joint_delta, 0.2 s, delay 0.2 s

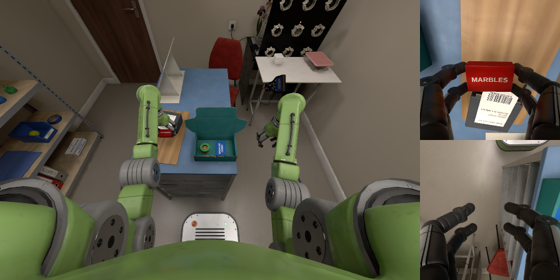R joints 13 -22 89 46 61 -149 -42, 474 -287 971, 0 0 -100, 0 100 0, 43, tips 18 -30 146, 18 30 146, -18 30 146, -18 -30 146. L joints 6 -1 75 33 50 -135 -46, 553 244 946, 1 0 -100, 1 100 0, 64, tips 19 40 147, 18 -41 146, -18 -40 146, -18 40 146. Torso joints 738. Base. Head 0 57. Camera 103 0 1571, 54 0 -84, 0 -100 0

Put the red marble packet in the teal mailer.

R500500500500500500500499t500501500i500500500m500500500r500500500 L431384640501539446608485t500483497i500525495m500525495r500475495 B500500500
